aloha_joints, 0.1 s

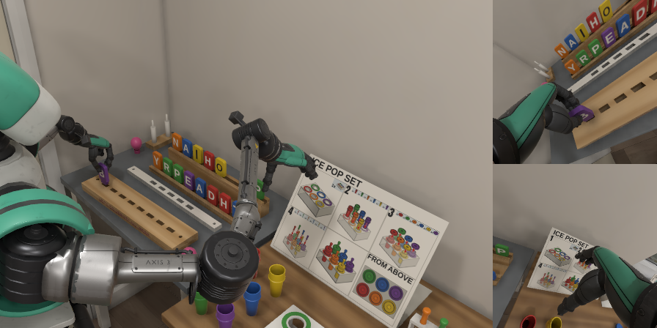R joints 78 27 -68 87 42 -75 60, 622 -52 309, 13 11 -99, 99 -4 12, 96, tips 15 -12 123, 21 106 124, 4 106 125, -13 107 122, -28 104 102. L joints -19 28 43 107 44 -71 -13, 331 548 100, -2 0 -100, -97 -24 2, 7, tips 15 -35 124, 24 -58 125, 6 -57 125, -10 -42 56, -22 -41 51. Torso joints 346. Base. Camera -9 -835 993, 46 70 -54, 84 -53 2
[-0.331, 0.485, 0.752, 1.870, 0.767, -1.241, -0.234, 0.08, 0.015, -0.035, 0.124, 0.024, -0.058, 0.125, 0.006, -0.057, 0.125, -0.010, -0.042, 0.056, -0.022, -0.041, 0.051, 1.358, 0.472, -1.184, 1.511, 0.735, -1.311, 1.043, 1.00, 0.015, -0.012, 0.123, 0.021, 0.106, 0.124, 0.004, 0.106, 0.125, -0.013, 0.107, 0.122, -0.028, 0.104, 0.102, 0.346, 0.000, 0.000, 0.000]

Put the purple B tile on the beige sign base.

[-0.330, 0.481, 0.747, 1.862, 0.765, -1.232, -0.239, 0.00, 0.016, -0.050, 0.119, 0.022, -0.051, 0.122, 0.006, -0.050, 0.122, -0.010, -0.042, 0.056, -0.021, -0.041, 0.052, 1.358, 0.473, -1.184, 1.511, 0.735, -1.311, 1.043, 1.00, 0.015, -0.012, 0.123, 0.021, 0.106, 0.124, 0.004, 0.106, 0.125, -0.013, 0.107, 0.122, -0.028, 0.104, 0.102, 0.346, 0.000, 0.000, -0.001]
